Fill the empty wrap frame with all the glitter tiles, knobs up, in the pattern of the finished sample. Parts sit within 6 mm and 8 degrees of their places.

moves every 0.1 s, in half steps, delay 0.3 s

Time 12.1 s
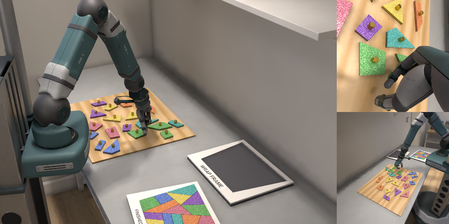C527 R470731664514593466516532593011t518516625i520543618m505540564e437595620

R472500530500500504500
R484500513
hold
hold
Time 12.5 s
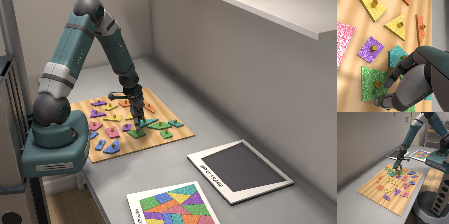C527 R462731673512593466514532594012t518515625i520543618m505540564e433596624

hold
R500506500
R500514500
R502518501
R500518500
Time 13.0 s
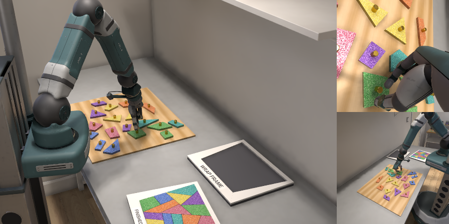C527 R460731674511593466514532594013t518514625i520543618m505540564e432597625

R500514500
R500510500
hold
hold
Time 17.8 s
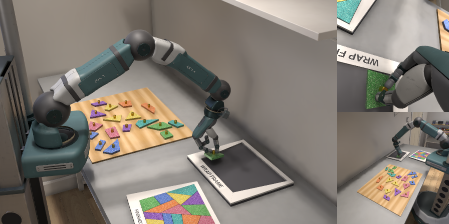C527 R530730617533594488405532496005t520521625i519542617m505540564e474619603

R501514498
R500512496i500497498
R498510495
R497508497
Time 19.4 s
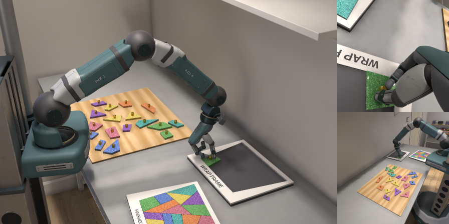C527 R527736617533594490406532494006t522520626i519542616m505540564e474620603

Rt498496500i500501500
hold
Rt499496500
Rt501495500i500499500
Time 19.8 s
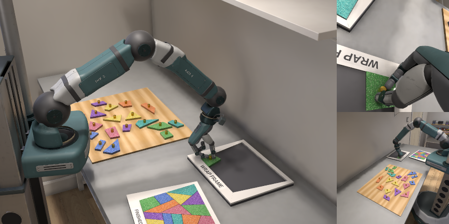C527 R527736617533594490406532494006t520520626i519541616m505540564e474620603

Rt500495500i500499500
hold
Ri500500501
Rt499500500
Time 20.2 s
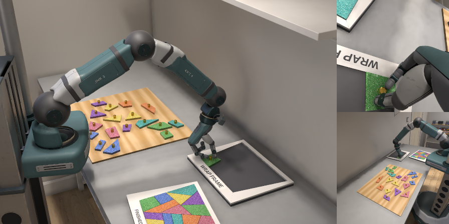C527 R526736617533594490406532494011t519515626i519542616m505540564e474620603

Ri500501501
Ri500501501
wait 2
R498500499t500501499
R496498499
R496488499
R497478501t500501500
R490470509500498500500
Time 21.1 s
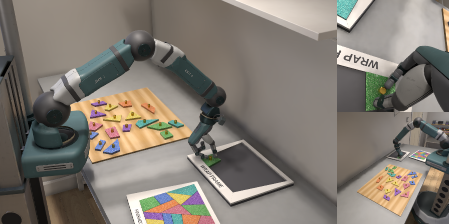C527 R526736617533594490406532494013t518513625i519543618m505540564e474620603

R479470522500494500500
R459480547500486500500
R440492569500478500500
R423498587500470500500
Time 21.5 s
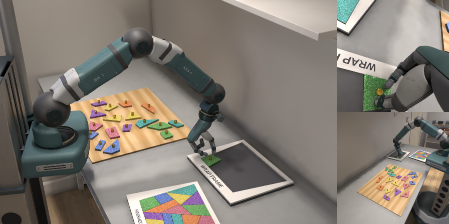C527 R525732617533594490406532493013t518514625i519543618m505540564e472617603

R414498594502466501500
R411500597502466501500
R413500598500466500500
R415500596501464503500
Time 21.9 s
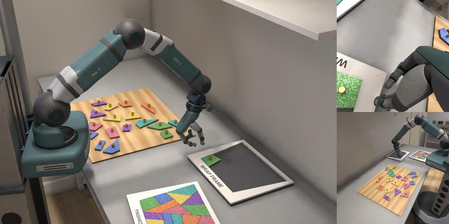C527 R513729631534594495408533480012t518514625i519543618m505540564e464611611

R415500596501464503500
R418500595502466501500
R418500595502466501500
R418500595502466501500
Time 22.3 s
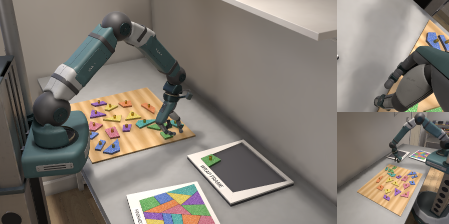C527 R494729653534594504416532457012t518514625i519543618m505540564e453609623

R420502594502468501500
R431504583499472502500
R445508567499478502500
R468512541502486501500
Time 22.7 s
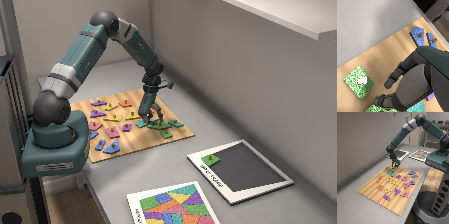C527 R475729674532594513429533438012t518514625i519543618m505540564e441610634

R486514520
R498508506502498501500
hold
hold
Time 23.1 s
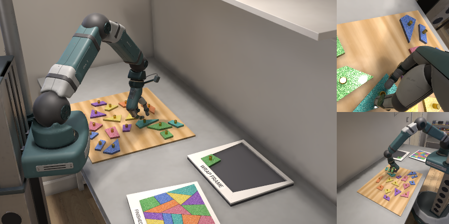C527 R462731689528594518440532427012t518514625i519543618m505540564e434615642

R503500499500500500500
hold
R501506498
R501510498
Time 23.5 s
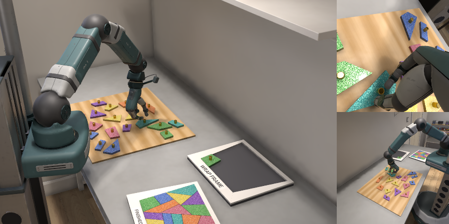C527 R462732690528594519440532426012t518514625i519543618m505540564e434616642

R501516498
R500518500
R500514500
R500510500
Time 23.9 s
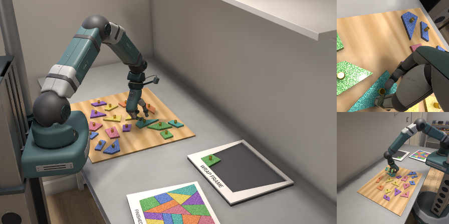C527 R462733690528594519440532426012t518514625i519543618m505540564e434617643

hold
hold
hold
Rt500507500i500499499
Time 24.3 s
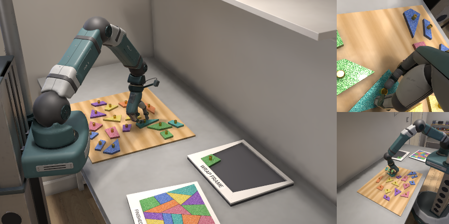C527 R462736690528594519440532426012t518514625i519543618m505540564e435619644

hold
Rt500507500
Rt501507500i500499499
Rt501507499i501498498
Ri501497498
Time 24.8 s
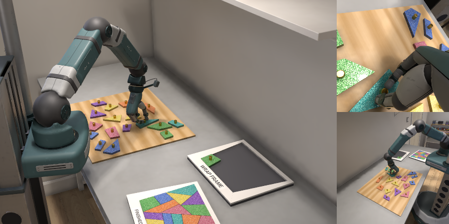C527 R462737690528594519440532426007t519519625i519542617m505540564e435619644

Rt502505499i501495497
Ri500495497
hold
hold
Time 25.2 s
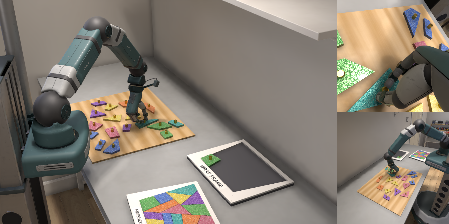C527 R462737690528594519440532426005t519521625i520543617m505540564e435619644

R503486497501504498500
R512470492501512496500
R532452482503532491500
R553444473504554482500
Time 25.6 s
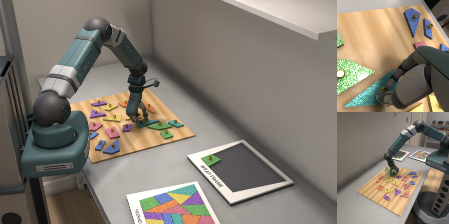C527 R462737690528594519440532426005t521521625i519542616m505540564e435619644

R573452463506576479500
R587470455509590476500
R598488453509598476500
R603498453510600478500
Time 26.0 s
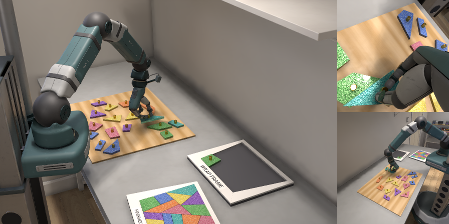C527 R469728686538591513428538442005t521521625i519542616m505540564e436612639

R607502452512604479500
R609502453513604481500
R612500450513604481500
R616500447514606484500
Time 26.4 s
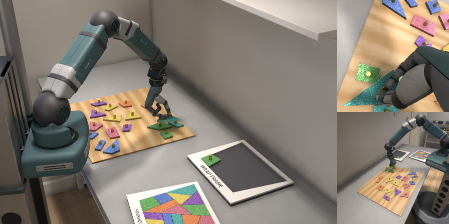C527 R490724676553583486416554501005t521521625i519542616m505540564e445610631

R617498443516604485500
R621496438518604485500
R622496435520604486500
R622496430522604487500
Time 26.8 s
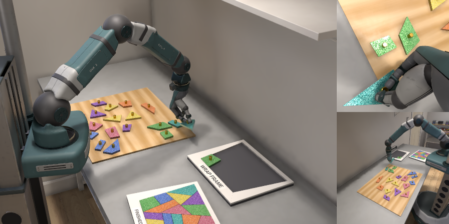C527 R513724664541580456448560561005t521521625i519542616m505540564e456613624

R619496427524602488500
R614500427526598488500
R600518433523586489500
R578534444521568491500
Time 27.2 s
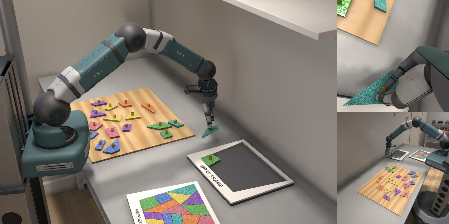C527 R537724650510585447513551585005t521521625i519542616m505540564e467618614

R548536462514542492500
R525528479508522496500
R509514493
hold
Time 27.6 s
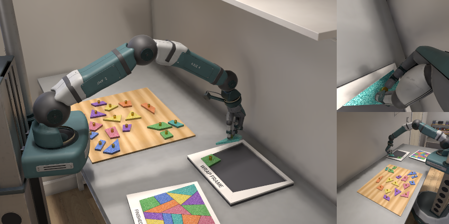C527 R557727637487592464565536567005t521521625i519542616m505540564e476626605

hold
hold
R495500502496482494500i500498499
R492502505493470491500
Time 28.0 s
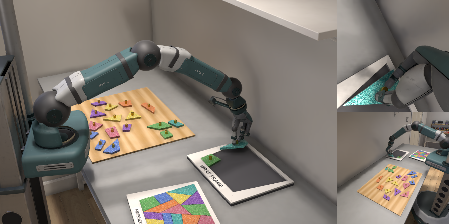C527 R560731635484594468572533561005t521521625i519542616m505540564e478629604

R492502504494476493500
R497504501t500504500
R500506500
R500506500
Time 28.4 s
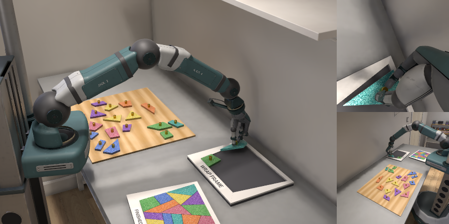C527 R560731635491593465566532568005t521521625i519543617m505540564e477627604

R503506499
R503510497
R506512496
R506510496
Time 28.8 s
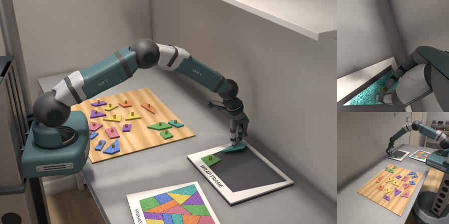C527 R559732635494593463563532570005t521521625i519543617m505540564e477627604

R505510498500502500500
R503508497
R503506499
hold
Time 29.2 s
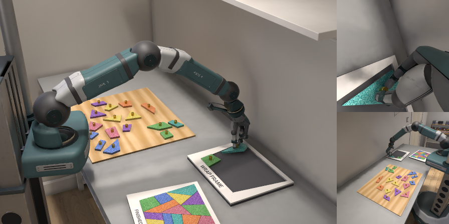C527 R560734635494593463563532570005t521521625i519543617m505540564e478629604

R500500500
hold
hold
R500498506
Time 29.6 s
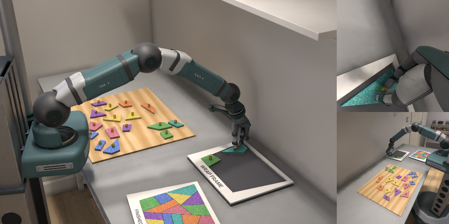C527 R561736634493593463564532570005t521521625i519543617m505540564e478631604

R500496513
R501496515
R501498513500500500500
R501500509
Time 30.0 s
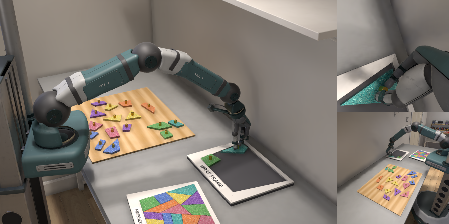C527 R561735635493593463564532570005t521521625i519543617m505540564e478631604

R500502506500500500500
R502502505
R505502504
hold
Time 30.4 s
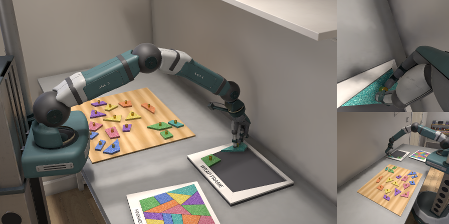C527 R561735637493593464564532570005t521521625i519543617m505540564e478632606

hold
Rt501504500
hold
Rt500496500i500500501
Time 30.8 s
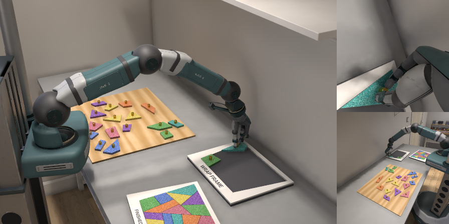C527 R562735638493593464564532570006t520520626i519542616m505540564e479633606

hold
Rt499496500
Rt499496500i500501500
hold
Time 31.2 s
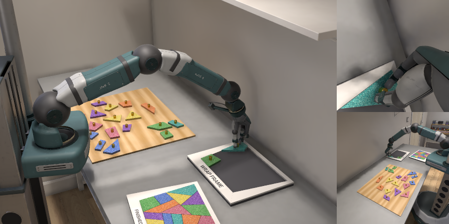C527 R562735638493593464564532570008t520518626i519542617m505540564e479633606

Rt499497500
hold
Rt499499500
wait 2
R502500501t499501500i500500501
R501498503
R501490503t500501499
R497478501
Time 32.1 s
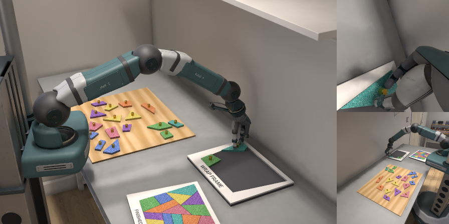C527 R562736638493593464564532570014t518513626i519543617m505540564e479633606

R489468502
R472466507502502501500
R442478513503504503500t500501500
R412492519505506504500
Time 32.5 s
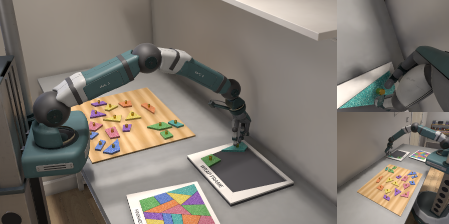C527 R562733639494593464564532570013t518514625i519543618m505540564e478632606

R388498525505508504500
R377498527507508505500
R370500528507508505500
R367500530507506505500
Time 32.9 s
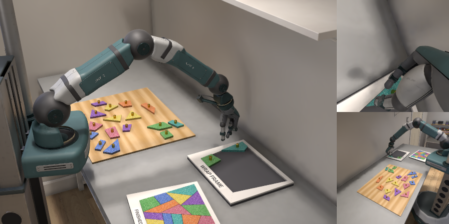C527 R544729642490594467566531569012t518514625i519543618m505540564e470616607

R369500530506504507500
R369500532506504507500
R367500532506502507500
R367500532505500508500
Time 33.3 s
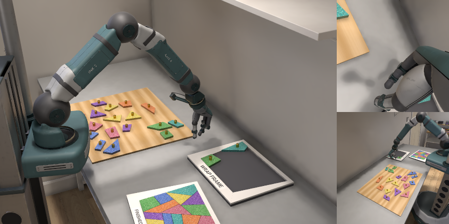C527 R521729648487595472568529567012t518514625i519543618m505540564e461606609

R369500532505498508500
R368502534505498508500
R365502535505496508500
R365500535505494508500
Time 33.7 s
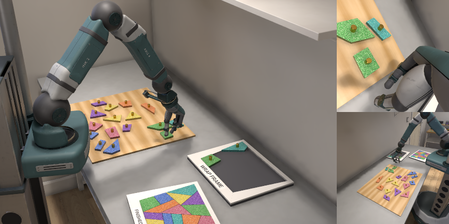C527 R493729654483596477567529568012t518514625i519543618m505540564e449597612

R365500535504490508500
R363500536504488508500
R363502536504488508500
R363502536504488508500
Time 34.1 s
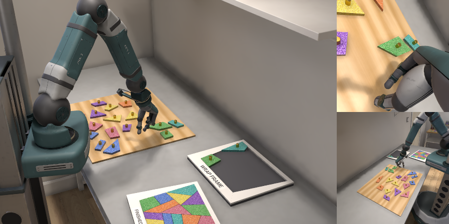C527 R466729660479596480564529572012t518514625i519543618m505540564e437592616

R363500536504486508500
R365500537501484509500
R379506534502486507500
R400512527502490507500
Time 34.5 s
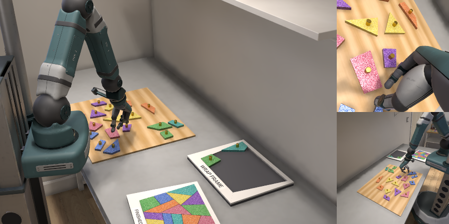C527 R438729667476595480555530578012t518514625i519543618m505540564e425590620

R434514518500494504500
R464514512501496503500
R483510506
hold
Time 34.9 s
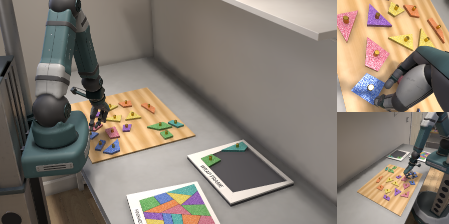C527 R416731672473594478546532583012t518514625i519543618m505540564e414591624

hold
hold
R497504501
R497510501
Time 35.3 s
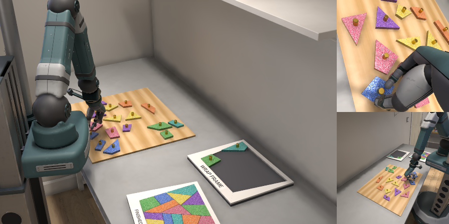C527 R413732673473594478545532583012t518514625i519543618m505540564e412592627

R499516502
R500520500
R500516500
R500510500
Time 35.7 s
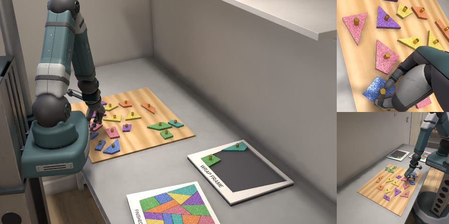C527 R413734673473594478545532583012t518514625i519543618m505540564e412593628

hold
hold
hold
Rt500506500i500499499
